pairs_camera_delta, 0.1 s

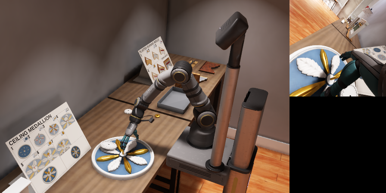R -75 248 1694, -3 88 47, -60 36 -71, 81, tips 14 -20 99, 18 99 99, 4 98 100. Base. Camera 1146, 4 -88 -48

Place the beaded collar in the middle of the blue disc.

position x=-23 y=-9 z=+15 rotation rx=-2.6 ry=+9.8 rz=+3.8 thumb thumb_x=-1 thumb_y=+0 thumb_z=+0 index index_x=+0 index_y=+0 index_z=-1 middle middle_x=+0 middle_y=+0 middle_z=+0 | base forward=+0 left=+0 turn_left=+0.0
